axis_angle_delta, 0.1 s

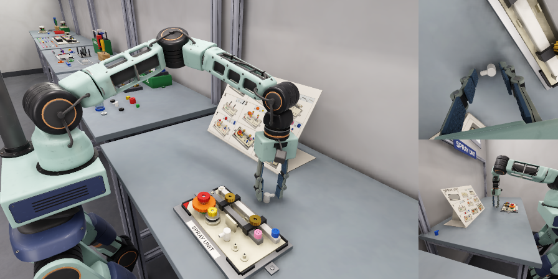R 486 -300 33, 0 0 -100, -92 39 0, 47. Base. Camera 15 -713 525, 48 74 -47, 84 -55 -1

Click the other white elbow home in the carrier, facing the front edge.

position: 0.0 0.0 0.1; rotation: -0.70 -0.68 0.22 0.1; gripper: 0.7
